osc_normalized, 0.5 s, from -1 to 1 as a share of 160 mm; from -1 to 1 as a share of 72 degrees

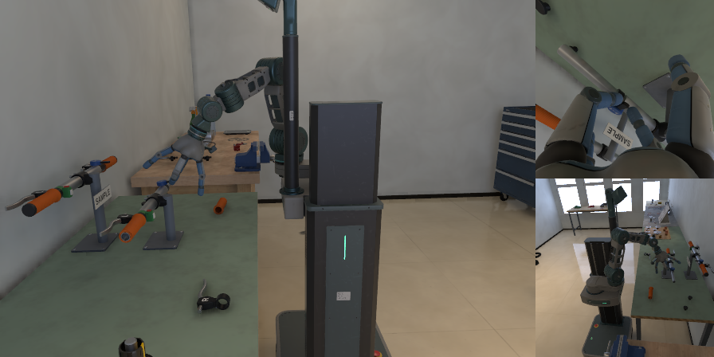R -147 559 165, -1 50 -87, -100 -2 0, 17, tips 0 -18 157, 99 0 155, 0 18 157, -98 0 155. Base. Camera -1423 249 496, 97 0 -26, -1 -100 -2

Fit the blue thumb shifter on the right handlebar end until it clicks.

[0.000, 0.000, 0.000, 0.000, 0.000, 0.000, 0.65, 0.000, -0.006, 0.000, 0.110, 0.000, -0.078, 0.000, 0.000, 0.000, -0.106, 0.000, -0.076, 0.000, 0.000, 0.000]
